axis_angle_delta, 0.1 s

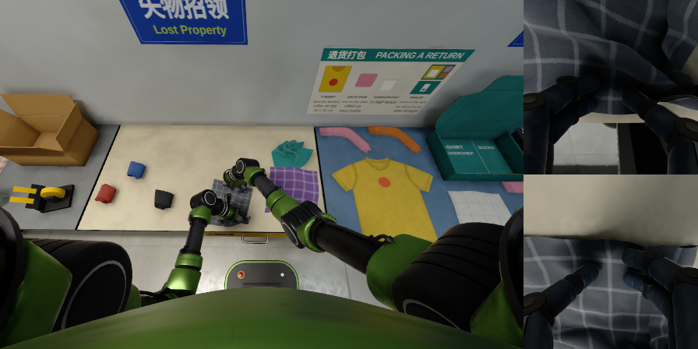R 515 126 817, 0 0 -100, -13 -99 0, 22, tips 0 -20 145, 12 19 146, -12 19 146. L 354 142 818, 0 1 -100, -12 -99 0, 22, tips 0 20 146, 12 -19 147, -12 -19 147. Base. Head 0 62. Camera 98 1 1754, 47 0 -88, 0 -100 0

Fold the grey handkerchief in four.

right position: 0.0 -0.1 -0.2; rotation: -0.51 -0.28 -0.81 0.1; gripper: 2.2; thumb: 0.0 -0.1 0.0; index: 0.0 0.1 0.0; middle: 0.0 0.1 0.0
left position: 0.0 0.0 -0.2; gripper: 2.2; index: 0.0 0.0 0.0; middle: 0.0 0.0 0.0
base: 0.0 0.0 0.0
head: 0.2 0.0
